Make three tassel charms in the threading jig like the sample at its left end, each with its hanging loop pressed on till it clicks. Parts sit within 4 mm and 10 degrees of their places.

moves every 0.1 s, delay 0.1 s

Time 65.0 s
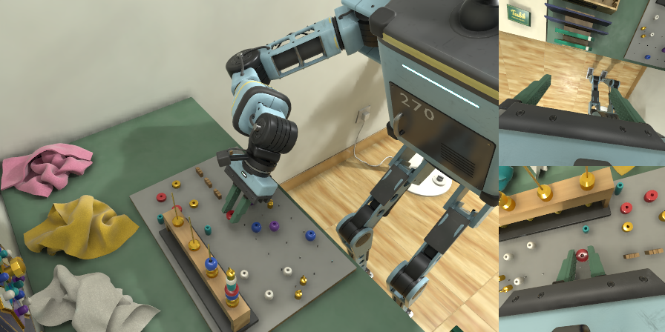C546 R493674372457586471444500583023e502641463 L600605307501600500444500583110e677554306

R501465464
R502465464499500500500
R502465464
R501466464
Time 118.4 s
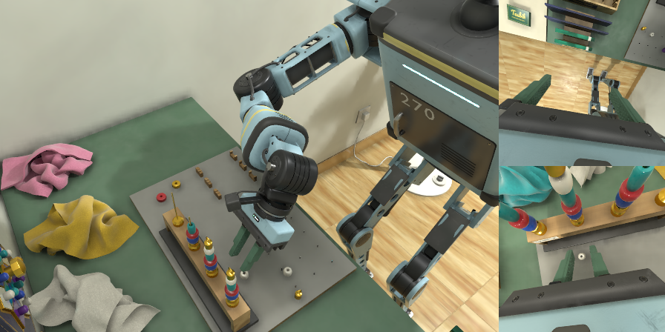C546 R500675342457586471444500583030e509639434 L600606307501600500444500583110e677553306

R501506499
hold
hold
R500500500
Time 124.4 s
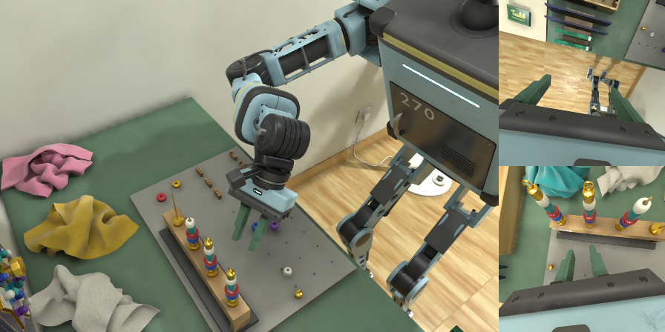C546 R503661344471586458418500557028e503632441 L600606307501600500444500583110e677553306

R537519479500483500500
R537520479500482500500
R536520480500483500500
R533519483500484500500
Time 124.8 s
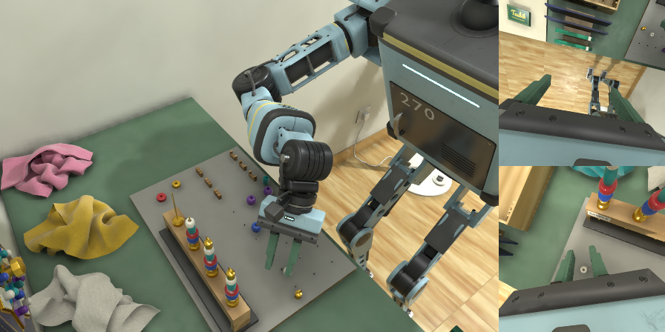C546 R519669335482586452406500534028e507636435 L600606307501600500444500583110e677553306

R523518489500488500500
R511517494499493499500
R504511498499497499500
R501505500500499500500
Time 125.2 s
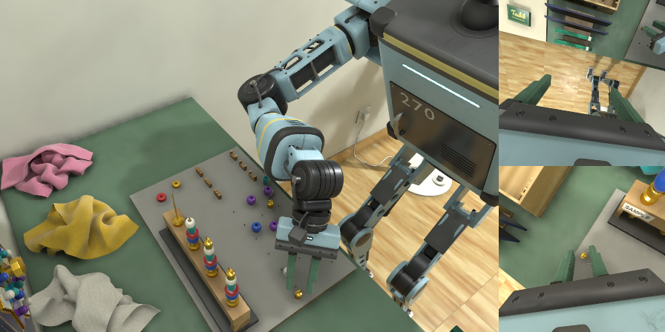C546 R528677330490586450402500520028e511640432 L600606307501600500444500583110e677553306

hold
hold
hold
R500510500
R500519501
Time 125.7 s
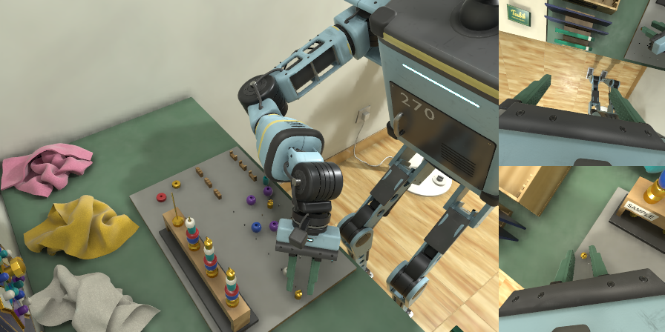C546 R528677330490586450402500519028e511641432 L600606307501600500444500583110e677553306

R500521501
R500515500
R501509500
hold
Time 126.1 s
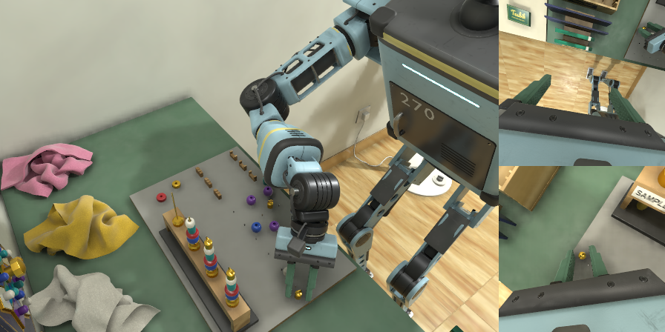C546 R528686331490586450402500519028e512644433 L600606307501600500444500583110e677553306

hold
R499500500500500500472
hold
hold
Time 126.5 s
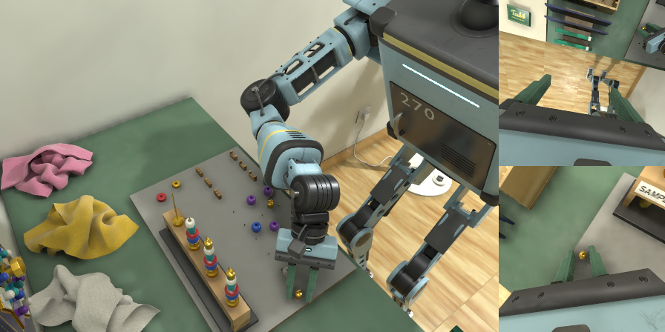C546 R528686331490586450402500519020e512644433 L600606307501600500444500583110e677553306

R500500500
R500498500
R500490500500502500500
R499481501500504500500
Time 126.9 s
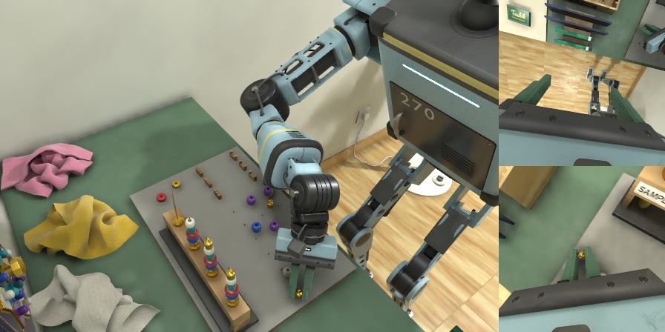C546 R528685331490586450402500520013e512644433 L600606307501600500444500583110e677553306

R494474503500509500500
R487471505500514500500
R482474506500517500500
R480480507500518500500
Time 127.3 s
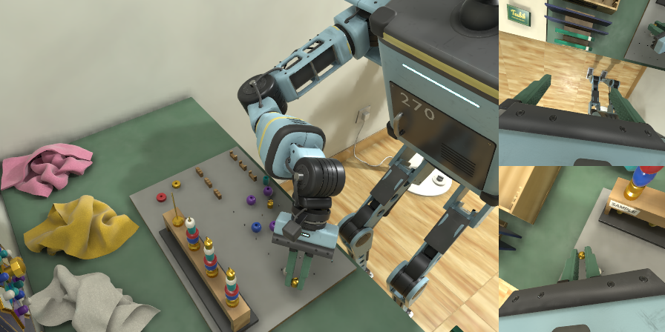C546 R524674332482586451406500535013e511640432 L600606307501600500444500583110e677553306

R479484508500518500500
R478484509500518500500
R478485509501518500500
R479485509501518500500
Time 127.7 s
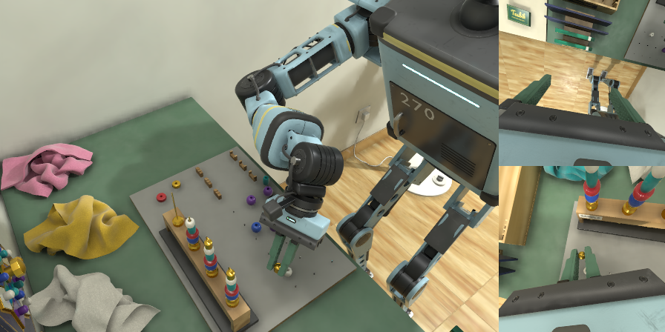C546 R515667336470586458419500558013e509637432 L600606307501600500444500583110e677553306

R480484508500517500500
R480484509500517500500
R479484509500518500500
R479485509500518500500
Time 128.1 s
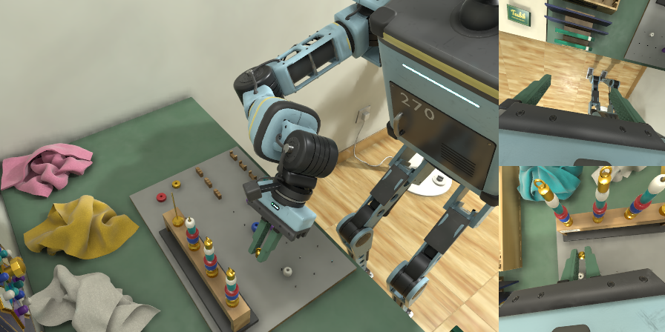C546 R505659340459586468440501580013e508632430 L600606307501600500444500583110e677553306

R480485509501517501500
R480484509501518501500
R480484509500518500500
R480484510500518500500
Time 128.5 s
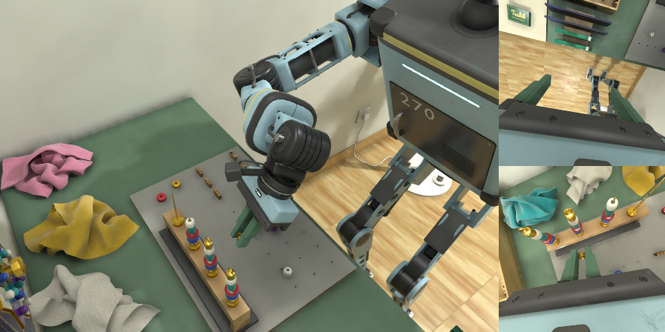C546 R497653343453586479459500591013e508629428 L600606307501600500444500583110e677553306

R480484510500517500500
R480484509500517500500
R478485509500518500500
R477486509500517500500
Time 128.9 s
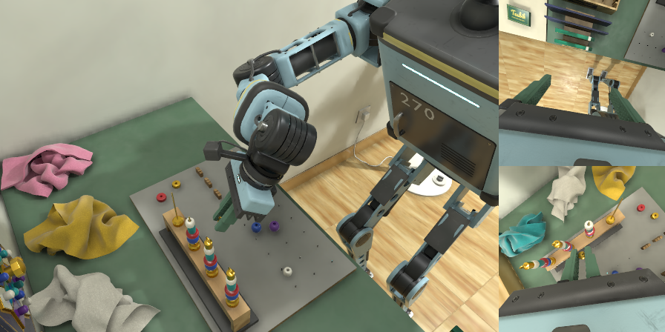C546 R487646348449586494488500599013e508623425 L600606307501600500444500583110e677553306

R479489506500513500500
R483493503500509500500
R489496501
R494498500500502501500
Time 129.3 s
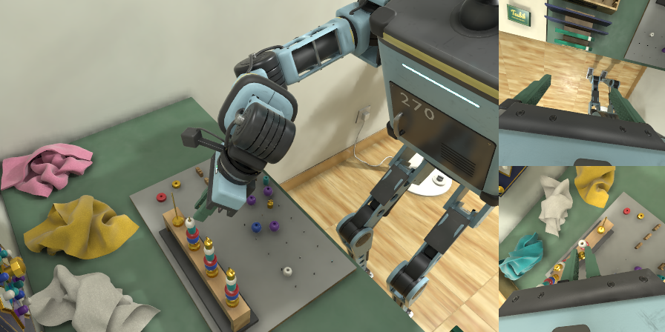C546 R480643350449586501502500600013e509620423 L600606307501600500444500583110e677553306

R497499500
hold
hold
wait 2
R492501502
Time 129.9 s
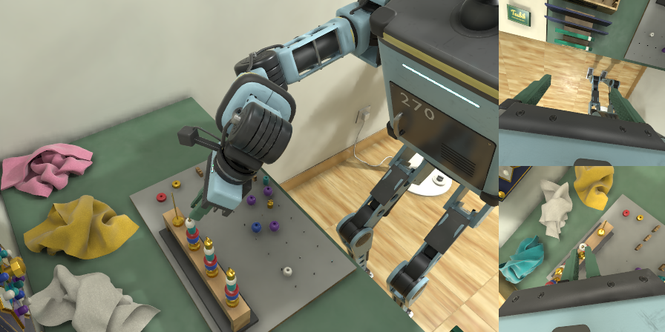C546 R479642350448586502503500600013e509619423 L600606307501600500444500583110e677553306

R485502502
R487505502
R494508501
R499510500
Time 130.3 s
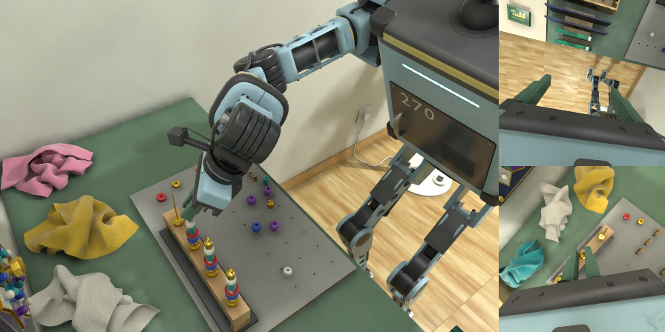C546 R475643350449586502503500600013e509619424 L600606307501600500444500583110e677553306

R500509500
R500510500
R499508500
hold
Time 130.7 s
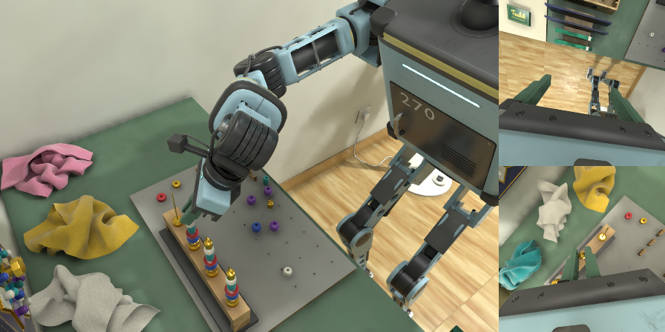C546 R475647350448586501503500600013e508621424 L600606307501600500444500583110e677553306

hold
hold
R499503500
R500500500
R500498500
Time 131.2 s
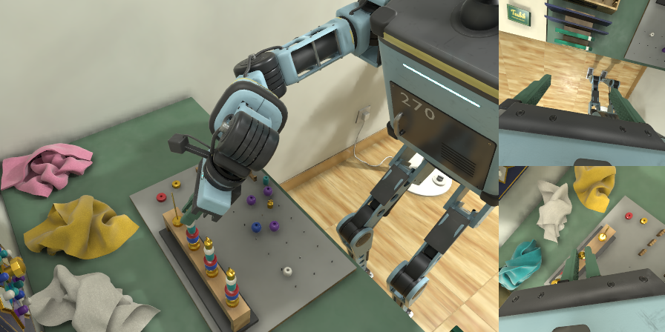C546 R475647350448585501503500600013e508621424 L600606307501600500444500583110e677554306

R500496500
R500495500
R500496500
hold
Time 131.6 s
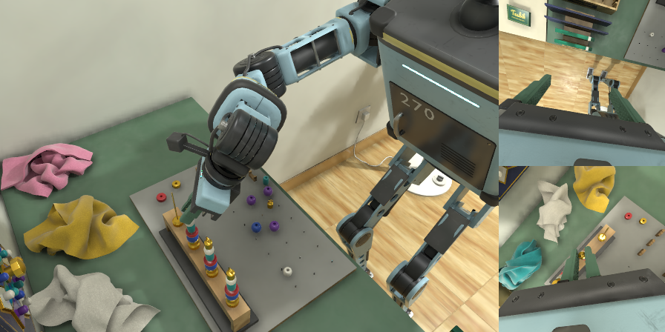C546 R475646351448586502503500600013e508620424 L600606307501600500444500583110e677553306

hold
hold
R500503500
R500505500500500500514
R500504500500501500513
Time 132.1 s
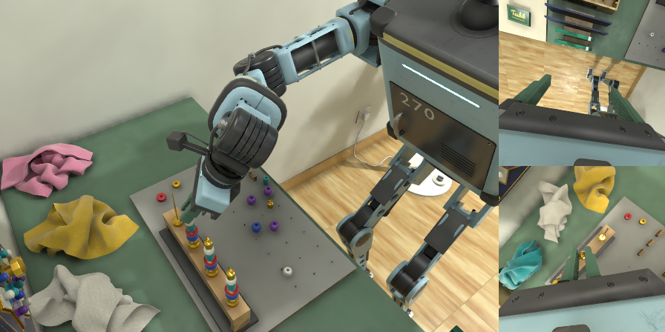C546 R475646351448586502503500600013e508620424 L600605307501600500444500583110e677553306

hold
R500500500500500500500
R500500500
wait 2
R510499499500499500508
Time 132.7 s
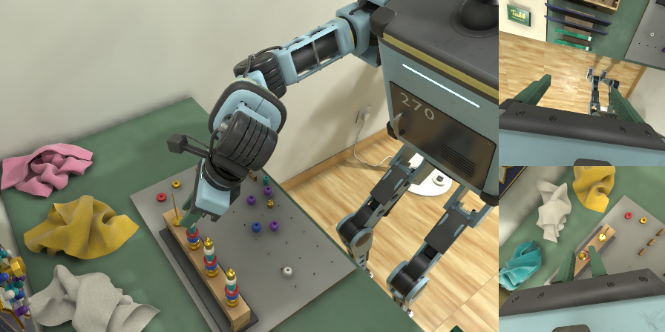C546 R475647351448586502504500600026e509621424 L600606307501600500444500583110e677553306

R520499500500498500500
R523501505500497500500
R519504512500495500500e491504515
R506510523500493500500e481497533
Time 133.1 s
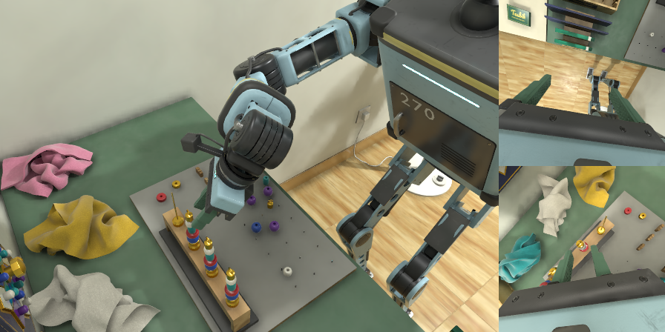C546 R481646351448586500501500600034e508623425 L600606307501600500444500583110e677553306

R494515535500490500500e477497547
R487519543501488499500e480506555
R486521545500488499500e485511558
R484522544500488499500
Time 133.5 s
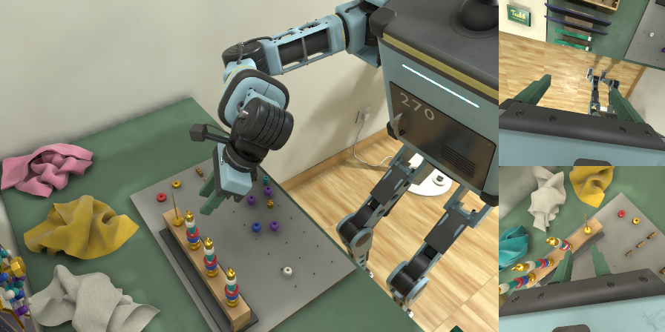C546 R481652364448585493487500599034e500623443 L600605307500600500444500583110e677554306

R481521543500487500500
R478521542500487500500
R476521540500487500500
R474520538500487500500e506507550
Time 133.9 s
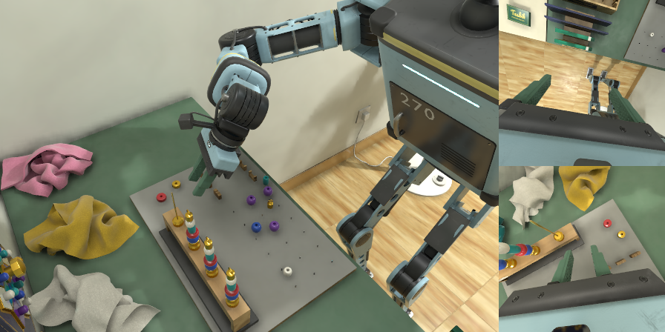C546 R473662383451586483468500595034e498627469 L600606307501600500444500583110e677554306

R472520537500488500500
R472520535500488500500
R474520532500489500500
R483519521500492500500
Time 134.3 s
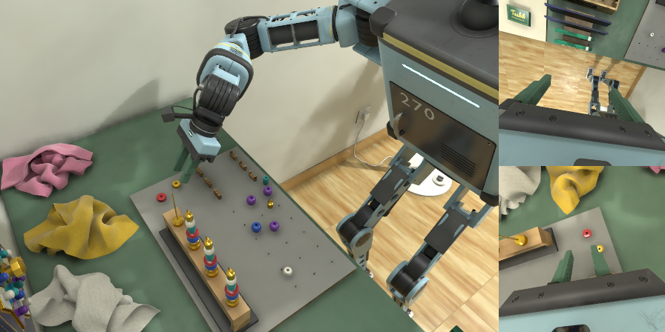C546 R462670398455586475451500587034e501629488 L600606307501600500444500583110e677554306

R492517510500496500500
R497511503500498500500
R499506501
hold
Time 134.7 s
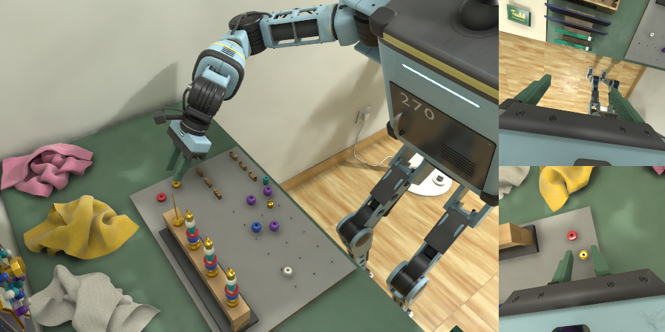C546 R457677404458586471444500583034e503630495 L600606307501600500444500583110e677554306

hold
hold
R500509499
R500519498
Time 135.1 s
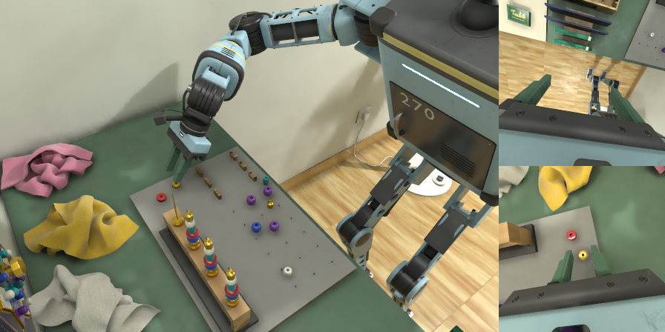C546 R457678405458586471444500583034e503630495 L600606307501600500444500583110e677553306

R500522499
R500516500
R500509500
hold
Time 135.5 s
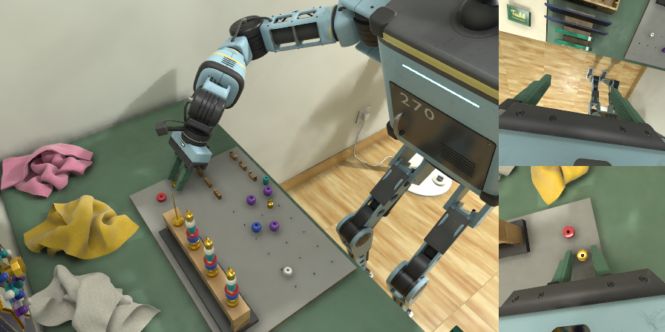C546 R457686404458586471444500583034e504633494 L600606307501600500444500583110e677553306

hold
R500500501500500500480
hold
R500500500
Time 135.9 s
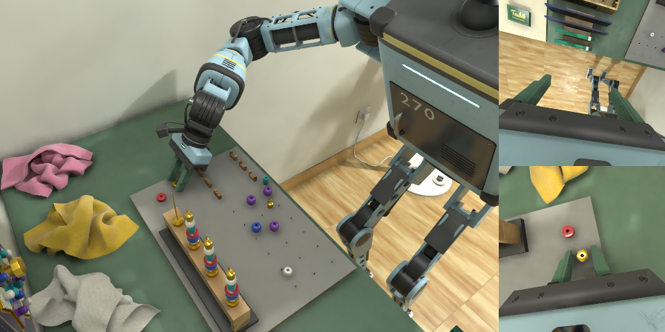C546 R457686404458586471444500583030e504633494 L600606307501600500444500583110e677553306

hold
R500499500
R500490500500500500492
R501480498
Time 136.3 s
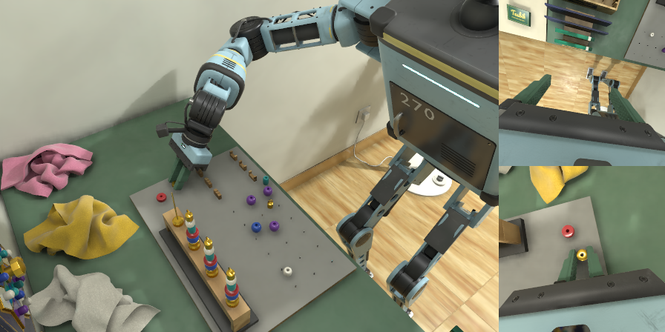C546 R457686404458586471444500583019e504633494 L600606307501600500444500583110e677553306

R505468490
R510462481
R514461472
R517464466
